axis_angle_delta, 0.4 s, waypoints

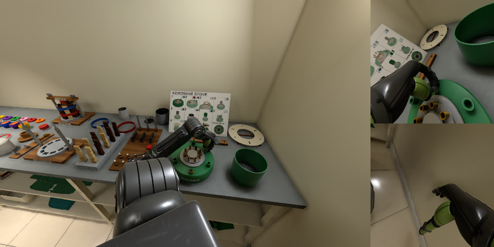R 222 -326 511, -10 -20 -98, 99 7 -11, 96, tips 15 -12 123, 21 106 124, 4 106 125, -13 107 122, -28 104 102. L 354 461 947, 3 0 -100, -92 -38 -3, 14, tips 15 -31 124, 25 -58 125, 9 -62 123, -10 -43 56, -22 -41 51. Base. Head 66 35. Camera 50 78 1438, 33 75 -57, 92 -40 0

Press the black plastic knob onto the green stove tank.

right position: 0.1 0.0 0.0; rotation: -0.82 0.57 0.03 0.2; thumb: 0.0 0.0 0.0; index: 0.0 0.0 0.0; ring: 0.0 0.0 0.0
left position: 0.0 -0.2 -1.2; rotation: -0.47 0.88 -0.10 1.1; gripper: 0.0; thumb: 0.8 -4.9 -3.0; index: -0.6 2.6 -1.3; middle: -0.4 2.2 -1.0; ring: 0.0 0.0 0.0; little: 0.0 0.0 0.0
base: 0.0 0.0 0.0
